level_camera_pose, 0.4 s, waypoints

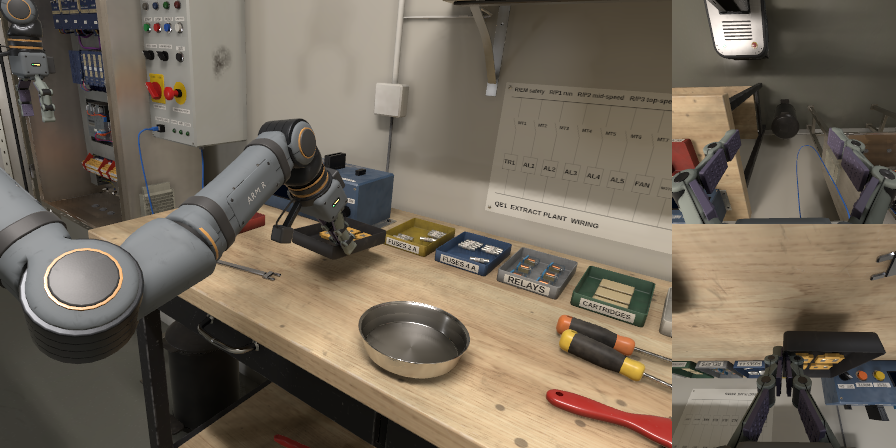R 29 298 723, 40 81 43, -73 0 68, 2. L -677 163 1056, 0 100 0, -78 0 62, 106. Camera 382, 2 34 94, 100 -5 0
R507574431540581543427500568002 L331541514500600500422500562106

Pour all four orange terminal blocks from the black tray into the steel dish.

R521566410526589537416502553000
